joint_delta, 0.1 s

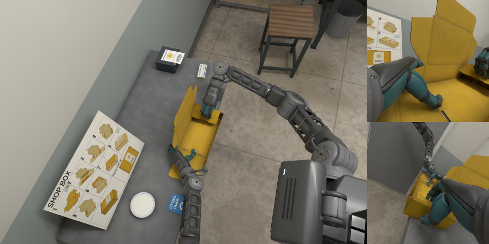R joints 30 54 -12 66 104 -99 -87, 504 -455 856, 0 25 -97, 13 96 25, 50, tips 15 15 124, 21 79 125, 4 80 125, -13 79 122. L joints 75 -1 -115 69 152 27 -12, 577 -250 819, 11 -78 -62, -92 16 -37, 70, tips 29 -4 121, 21 -89 125, 4 -89 125, -12 -89 122. Torso joints 279. Base. Camera 347 133 1973, 22 -40 -89, -94 -34 -8

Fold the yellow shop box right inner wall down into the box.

R437533525567513563554508t500496500i500505500m500504501r500504500 L487495495496484516495508t478509499i501502500m500500500r500500500 T498 B500500500
